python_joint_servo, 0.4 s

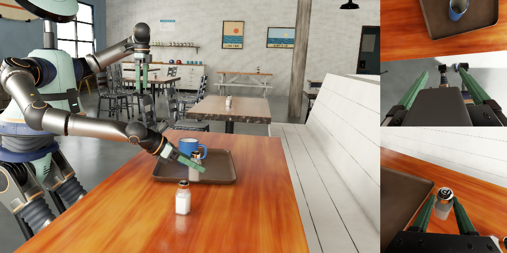R joints 61 41 -64 57 -86 26 -30, 718 -280 93, 79 38 -49, 43 -90 0, 44. L joints 120 30 -94 98 118 -97 69, 397 105 300, 0 0 -100, 0 -100 0, 80. Torso joints 284. Camera 882 -1326 439, -18 96 -20, 98 19 3
right.servo_j([1.065, 0.711, -1.117, 1.003, -1.493, 0.450, -0.516])
right.gripper.move(0.044)
left.servo_j([2.103, 0.522, -1.648, 1.713, 2.054, -1.692, 1.203])
left.gripper.move(0.080)
torso.move(0.284)

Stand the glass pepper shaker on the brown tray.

right.servo_j([1.114, 0.668, -1.217, 1.171, -1.675, 0.445, -0.277])
right.gripper.move(0.038)
